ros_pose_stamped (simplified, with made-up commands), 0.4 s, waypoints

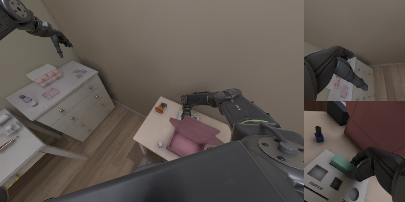R 378 -378 820, 0 -23 -97, -90 43 -10, 20, tips 13 21 104, 20 54 105, 5 54 106, -8 35 47, -18 35 43. L 722 264 1299, 0 0 -100, -98 22 0, 81, tips 13 10 103, 18 -89 104, 3 -90 105, -11 -90 102, -24 -88 86. Base. Head -15 54. Camera 126 -20 1560, 57 -15 -81, -26 -97 0
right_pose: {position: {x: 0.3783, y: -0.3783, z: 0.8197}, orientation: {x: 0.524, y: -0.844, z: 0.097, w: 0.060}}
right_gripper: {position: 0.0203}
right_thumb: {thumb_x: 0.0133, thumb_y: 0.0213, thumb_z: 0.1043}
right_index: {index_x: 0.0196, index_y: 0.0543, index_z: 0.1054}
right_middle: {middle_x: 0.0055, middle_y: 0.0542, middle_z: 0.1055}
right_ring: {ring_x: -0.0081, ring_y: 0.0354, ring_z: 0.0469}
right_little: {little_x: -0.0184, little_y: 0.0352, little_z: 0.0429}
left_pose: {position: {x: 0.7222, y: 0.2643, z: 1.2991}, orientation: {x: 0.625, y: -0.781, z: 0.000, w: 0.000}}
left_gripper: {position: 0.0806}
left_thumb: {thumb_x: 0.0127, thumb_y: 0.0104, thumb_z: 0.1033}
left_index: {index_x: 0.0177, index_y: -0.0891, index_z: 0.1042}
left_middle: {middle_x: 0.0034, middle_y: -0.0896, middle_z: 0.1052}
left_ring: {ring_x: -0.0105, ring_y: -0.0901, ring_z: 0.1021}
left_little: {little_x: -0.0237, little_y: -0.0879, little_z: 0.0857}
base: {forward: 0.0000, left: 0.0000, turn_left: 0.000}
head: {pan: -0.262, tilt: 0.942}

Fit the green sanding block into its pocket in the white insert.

right_pose: {position: {x: 0.3798, y: -0.3795, z: 0.8101}, orientation: {x: 0.528, y: -0.845, z: 0.057, w: 0.070}}
right_gripper: {position: 0.0057}
right_thumb: {thumb_x: 0.0140, thumb_y: 0.0349, thumb_z: 0.1008}
right_index: {index_x: 0.0186, index_y: 0.0466, index_z: 0.1033}
right_middle: {middle_x: 0.0051, middle_y: 0.0473, middle_z: 0.1031}
right_ring: {ring_x: -0.0081, ring_y: 0.0355, ring_z: 0.0467}
right_little: {little_x: -0.0181, little_y: 0.0353, little_z: 0.0430}
left_pose: {position: {x: 0.7224, y: 0.2644, z: 1.2989}, orientation: {x: 0.625, y: -0.781, z: 0.000, w: 0.001}}
base: {forward: 0.0001, left: 0.0001, turn_left: 0.000}
